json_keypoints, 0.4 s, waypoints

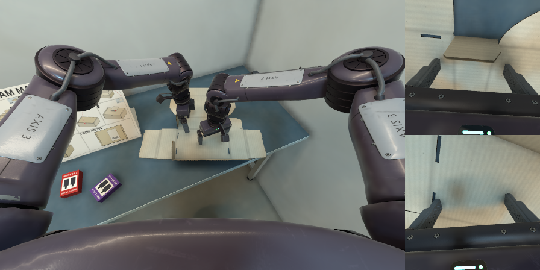R 511 -47 815, 7 3 -100, -38 93 0, 110. L 600 67 827, -2 -9 -100, 100 0 -2, 110. Base. Head 0 56. Camera 124 -1 1411, 56 0 -83, 0 -100 0
{"right": {"points": [502.0, -50.8, 935.0, 535.3, -107.3, 815.4, 486.6, 13.0, 815.4]}, "left": {"points": [602.0, 78.5, 946.0, 664.8, 67.2, 825.4, 534.8, 67.8, 827.7]}, "base": [0.0, 0.0, 0.000], "head": [-0.001, 0.979]}

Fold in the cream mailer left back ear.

{"right": {"points": [501.6, -51.1, 924.2, 535.4, -107.6, 804.7, 486.6, 12.9, 804.6]}, "left": {"points": [602.3, 112.1, 970.0, 653.4, 110.1, 843.5, 524.3, 110.1, 858.0]}, "base": [0.1, 0.1, 0.000]}
